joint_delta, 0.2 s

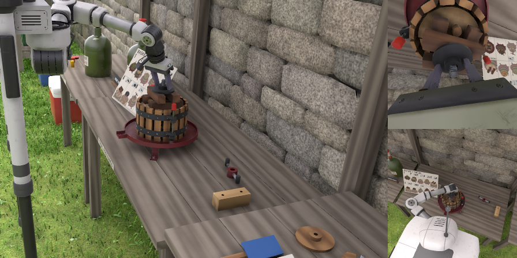R joints -78 107 92 125 99 74 100, 692 141 263, 32 18 -93, -49 87 0, 54. Torso joints 669. Base. Camera 61 -1405 794, 42 82 -40, 90 -42 7

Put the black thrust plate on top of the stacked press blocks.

R492519466510467514500500 B500500500
